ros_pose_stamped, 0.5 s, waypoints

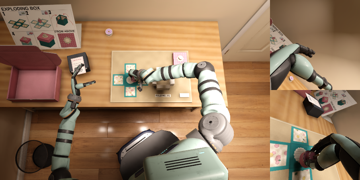R 495 -206 866, -1 0 -100, 97 25 -1, 21, tips 13 21 104, 17 54 105, 3 55 105. L 553 19 1168, 0 -99 15, -99 -1 -11, 81, tips 13 10 103, 18 -89 104, 3 -89 105. Base. Camera 149 46 2114, 21 -16 -96, -59 -81 1
right_pose: {position: {x: 0.4946, y: -0.2062, z: 0.8663}, orientation: {x: -0.613, y: -0.790, z: 0.003, w: 0.003}}
right_gripper: {position: 0.0209}
right_thumb: {thumb_x: 0.0130, thumb_y: 0.0210, thumb_z: 0.1044}
right_index: {index_x: 0.0173, index_y: 0.0540, index_z: 0.1052}
right_middle: {middle_x: 0.0034, middle_y: 0.0550, middle_z: 0.1054}
left_pose: {position: {x: 0.5527, y: 0.0187, z: 1.1678}, orientation: {x: 0.433, y: -0.485, z: 0.566, w: 0.507}}
left_gripper: {position: 0.0806}
left_thumb: {thumb_x: 0.0127, thumb_y: 0.0103, thumb_z: 0.1033}
left_index: {index_x: 0.0178, index_y: -0.0890, index_z: 0.1043}
left_middle: {middle_x: 0.0034, middle_y: -0.0895, middle_z: 0.1053}
base: {forward: 0.0000, left: 0.0000, turn_left: 0.000}

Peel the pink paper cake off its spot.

right_pose: {position: {x: 0.5147, y: -0.1914, z: 0.8385}, orientation: {x: -0.614, y: -0.790, z: 0.001, w: 0.000}}
right_gripper: {position: 0.0058}
right_thumb: {thumb_x: 0.0137, thumb_y: 0.0320, thumb_z: 0.1017}
right_index: {index_x: 0.0173, index_y: 0.0474, index_z: 0.1033}
right_middle: {middle_x: 0.0036, middle_y: 0.0507, middle_z: 0.1044}
left_pose: {position: {x: 0.5524, y: 0.0189, z: 1.1678}, orientation: {x: 0.432, y: -0.486, z: 0.566, w: 0.507}}
base: {forward: 0.0001, left: 0.0001, turn_left: 0.000}
